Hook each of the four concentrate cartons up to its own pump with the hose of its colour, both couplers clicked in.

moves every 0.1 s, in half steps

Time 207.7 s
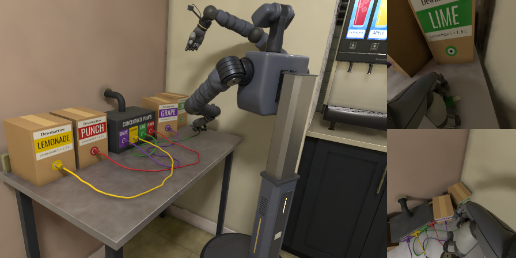C518 R490495590458584465483530594015t516525606i517568608m506543574r490540566l478539560e588467612 L520630651504591541600499492024t516481606i516426608m506457575r490460566l479461560e505567561

L505502504m500499500
Lt502499500
L499500502t501499500
hold
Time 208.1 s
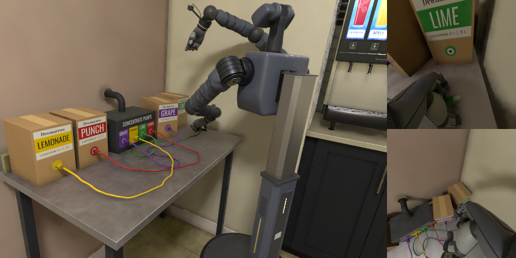C518 R490495590458584465483530594015t516525606i517568608m506543574r490540566l478539560e588467612 L520630651504590544600500492024t517480606i516426608m506456575r490460566l479461560e505567561

Lm500500499
hold
L503500499t499503500i499496499
L505500497497500501500t499504501i500496500m500501500
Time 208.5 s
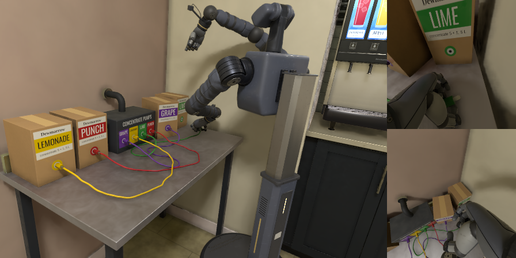C518 R490495590458584465483530594015t516525606i517568608m506543574r490540566l478539560e588467612 L520631651504590544600500492024t517480606i516426608m506456574r490460566l479461560e505567561

L510500495495500503500t498504501e506492508
L512498496493500502500t500502500i500499500
L511498498494500500500
L508500496t501499500
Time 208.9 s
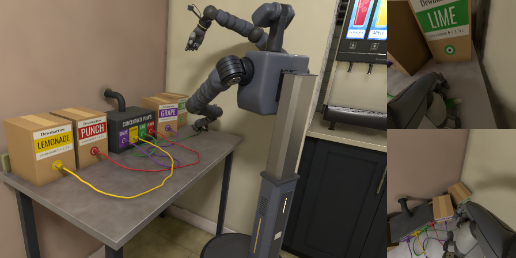C518 R490495590458584465483530594015t516525606i517568608m506543574r490540566l478539560e588466612 L523630650503592540600500492030t516484607i516422608m506457574r490460566l479461560e507566563

hold
hold
hold
Lt500500499
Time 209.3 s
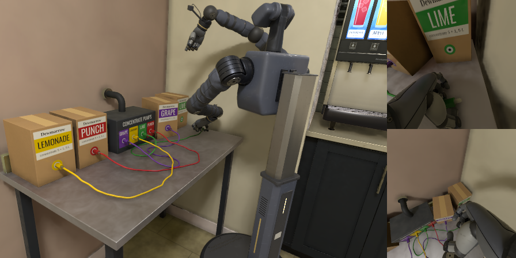C518 R490495590458584465483530594015t516525606i517568608m506543574r490540566l478539560e588466612 L523630650503592539600500492029t516484607i516422608m506457574r490460566l479461560e507566563

hold
Lt499503503i499497504
L500496500500502494500t498510512i499492514
L499492502501506485500t498512515
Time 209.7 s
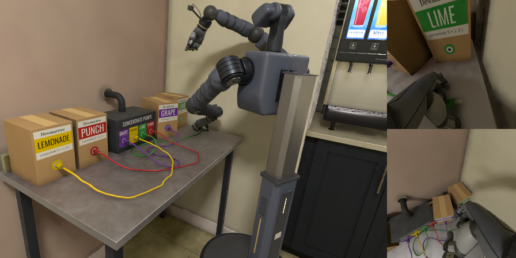C518 R490495590458584465483530594015t516525606i517568608m506543574r490540566l478539560e588466612 L523630650505592539600498491035t515487612i515419614m506457574r490460566l479461560e506566562

L499492502502508482500t499507509
L499500504503506480500i500492505
L498502506501506477500t499499500i500491503
L498502506501508477500t501500500i500491502
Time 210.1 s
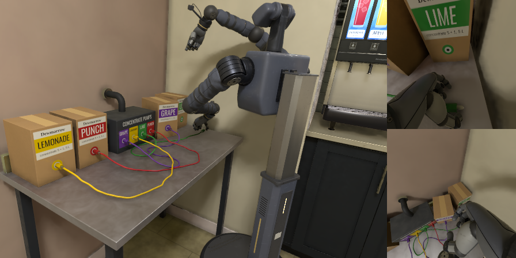C518 R490495589458584465482530594015t516525606i517568608m506543574r490540566l478539560e588466612 L524627651519589541598485486043t514494621i515415623m506457574r490460566l479461560e501565559

L499504504501508479500i500492501
L501504503500506481500t501501500i500492500
L503504503498506480500
L503504503498504480500t499500500
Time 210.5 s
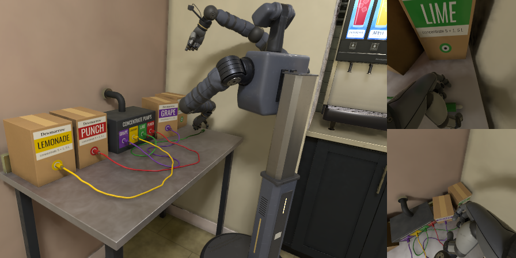C518 R490495589458584465482530594015t516525606i517568608m506543574r490540566l478539560e588466612 L524625651532586540595473482047t515495621i515409623m506457574r490460566l479461560e497565556

L503504503498504480500t498500500
L506504502498504482500t500500501i499499499
L506504502t501500500
Li499502500
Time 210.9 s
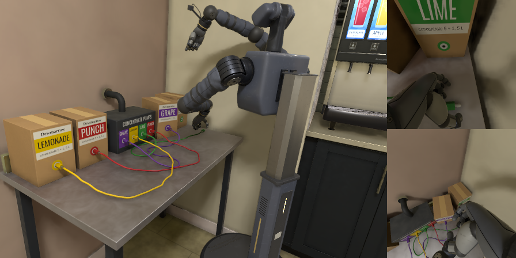C518 R490495589458584465483530594015t516525606i517568608m506543574r490540566l478539560e588466612 L525624652541583539591464480048t514494622i515406622m506457574r490460566l479461560e496565555

L504506499499502496500i499503500
L504506499i500504501
Li500504500
hold
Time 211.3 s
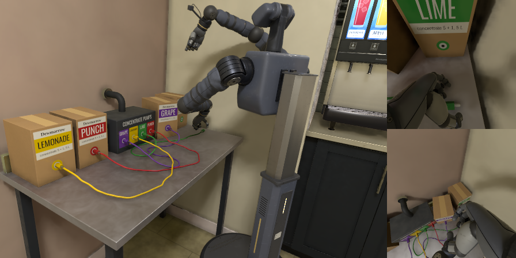C518 R490495590458584465483530594015t516525606i517568608m506543574r490540566l478539560e588466612 L525624652542582539591463479046t515494621i515410623m506457574r490460566l479461560e496565555

L503504499t499499498i499505494
L504498493503504505500t501492491i501512485e492494499
L506490489504510512500t501488486i501511487e487492496
L505486485506512515500t501489488i501510492
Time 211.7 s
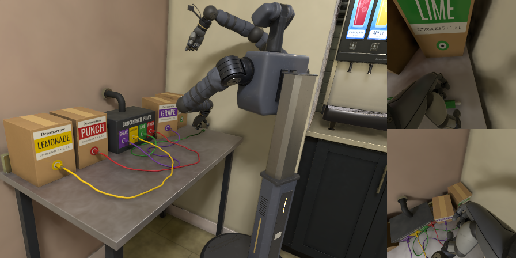C518 R490495590458584465483530594015t516525606i517568608m506543574r490540566l478539560e588466612 L526624650540583538591467476031t516486613i516423609m506457574r490460566l479461560e494564554

L507486485505514516500t501491493i501508498
L507490485505514516500t501494498
L505494485508514515500t500497500
L505500485508514515500t500499500
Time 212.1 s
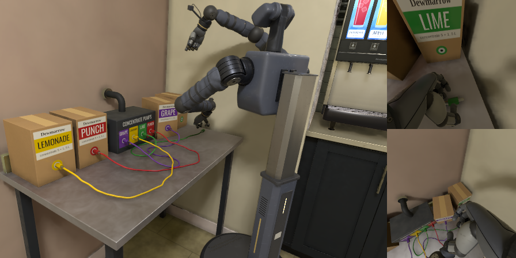C518 R490495590458584465483530594015t516525606i517568608m506543574r490540566l478539560e588466612 L527622647534586539591480465019t517477606i517431608m506457574r490460566l479461560e492564552

L507502485508514515500t500499500
L507502485508514515500t500500499i500502500
L507502485508514515500t500494498i501507498m500500498r500499498l500500498
L507502485508512515500t500497499i500502499m500499500r500500499l500500499
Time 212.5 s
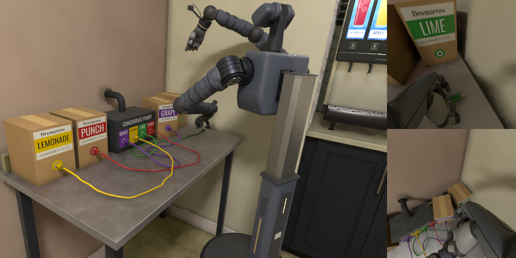C518 R490495590458584465483530594015t516525606i517568608m506543574r490540566l478539560e588466612 L528622644528587540589493455016t517476606i517434607m506457573r490460566l479461559e490565549

L506502487506510513500t501499501i500498501m500500501r500500501l500500501
L503502492504506508500r500500501l500500501
Lt500501501
L500500500502502501500
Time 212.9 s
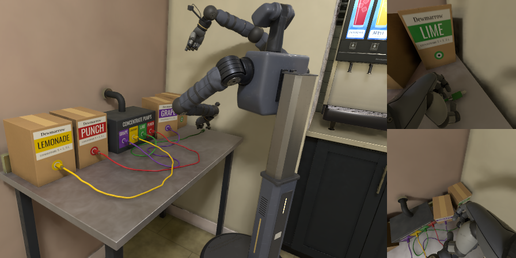C518 R490495590458584465483530594015t516525606i517568608m506543574r490540566l478539560e588466612 L528622642524588542587500450015t517474607i517432608m506457574r490460566l479461559e489565548

hold
hold
hold
L497512514500492500500e512502515
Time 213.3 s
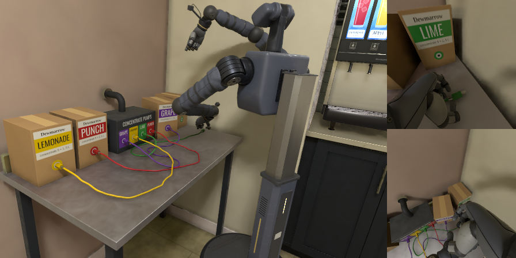C518 R490495590458584465483530594015t516525606i517568608m506543574r490540566l478539560e588466612 L528623643524587542587500450015t517474607i517432608m506457574r490460566l479461559e489565547

L495524528500488500500e525506525
L499528523500490500500
L501526511t500496500i500505500
L499524502t500495500
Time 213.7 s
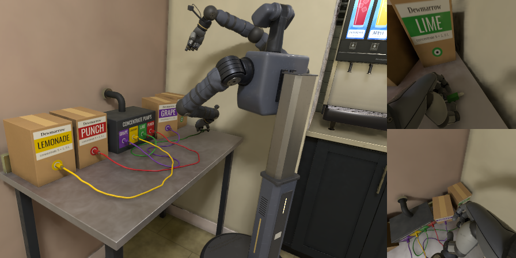C518 R490495590458584465483530594015t516525606i517568608m506543574r490540566l478539560e588466612 L528629647522587543590500455012t517473607i517434608m506457574r490460566l479461559e494567551

L498522499i500505500
L501516498i501506500
hold
Lt501499499i501504498
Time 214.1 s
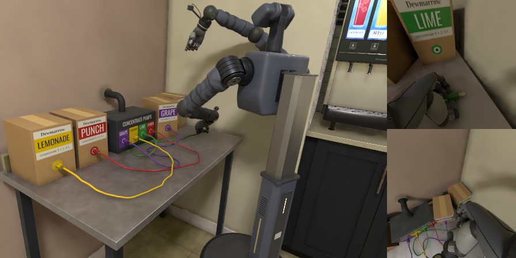C518 R490495590458584465483530594015t516525606i517568608m506543574r490540566l478539560e588466612 L528631647522587544590500455008t517470607i518439609m506457574r490460566l479461559e495568551

Lt501489495i502511493m500500498r500500498l500500498
Lt503481489i504518487m500500497r500500497l501500497
Lt502479488i504519487m500500497
Lt503478487i505521488m500500497r500500497l501499497
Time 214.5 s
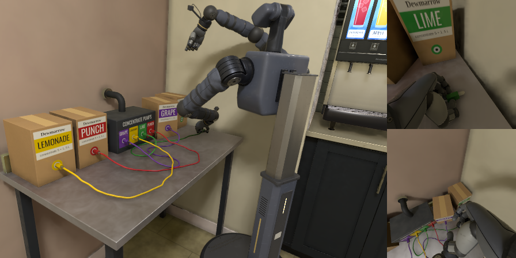C518 R490495590458584465483530594015t516525606i517568608m506543574r490540566l478539560e588466612 L528631647522587543589500455005t518468606i518440606m506457571r490460563l479461557e495568551

Li504521488m500500497r500500497
L500500500t502478487m500500497l500500498
L500490500500498500500m500500497r500500497l500500498
L499476502500496500500
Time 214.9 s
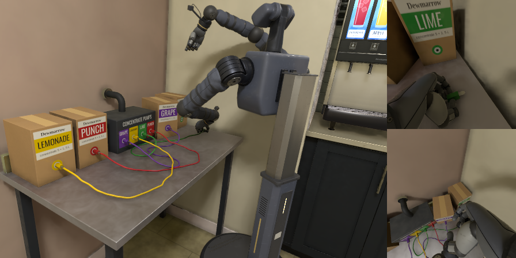C518 R490495590458584465483530594015t516525606i517568608m506543574r490540566l478539560e588466612 L528630646521587544590500456005t518468607i519440608m506457567r491460559l479460554e495568551

L497460501499490497500t502480487i504520487m500500497r500499497l500499498e493486508
L496452501499482497500t501484490i503516490m500500497l500499498e497486514
L495454503497474495500t501489493i502512494m500500497r499499497l500499498e509492518
L494464504496468492500t500491494i502510495m500499498e516498520
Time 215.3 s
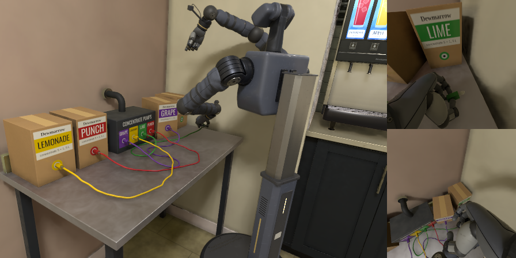C518 R490495590458584465483530594015t516525606i517568608m506543574r490540566l478539560e588466612 L527621647518588545595497468005t518468607i518440608m506457564r490459557l479459551e495566553

L492474506497466490500r499499499l500499499e521500520
L487486506496466488500t500491495i502511494m500498499r500498500e521502518
L485492506496466488500e522502516
L484496505496466488500e522504516
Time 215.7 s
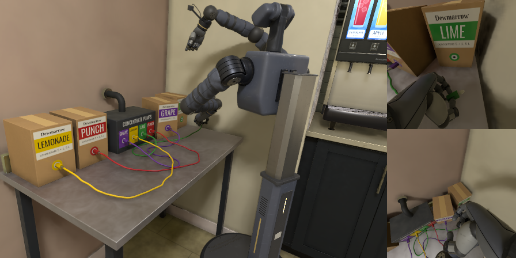C518 R490495590458584465483530594015t516525606i517568608m506543574r490540566l478539560e588466612 L523617648513588547599488496006t518468606i518440608m506455562r490457556l478458551e499566557

L485496506498466487500e520502515
L485496508499466485500
L487496508501468485500
L485498506501468485500
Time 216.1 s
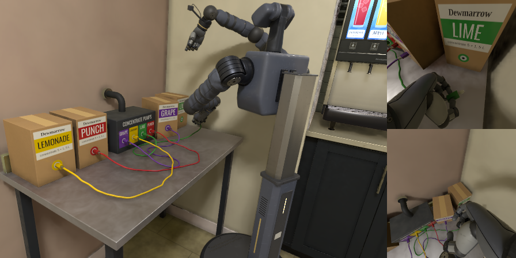C518 R490495590458584465483530594015t516525606i517568608m506543574r490540566l478539560e588466612 L520617650511586549595477521006t518468606i518440608m506455562r490457556l478458551e504567560

L485498506503466486500
L483498507503466486500
L485498508503468486500
L485498508504468487500
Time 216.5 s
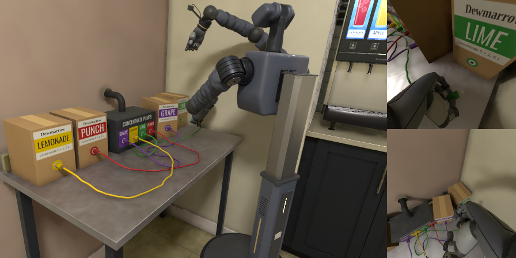C518 R490495590458584465483530594015t516525606i517568608m506543574r490540566l478539560e588466612 L517616651508585553585467541006t518468606i518440608m506455562r490457556l478458551e507567562

L485498506506468487500
L484498505506466487500e508496509
L485498508506466487500e508494509
L485496508508468488500e508496507
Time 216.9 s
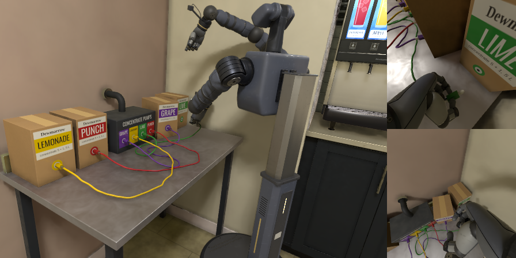C518 R490495590458584465483530594015t516525606i517568608m506543574r490540566l478539560e588467612 L513616653501581558567456560006t518468606i518440608m506455562r490457556l478458551e510567564

L485498508510468489500
L483498507510468489500
L482496509510468489500
L482496511511468491500e530512504
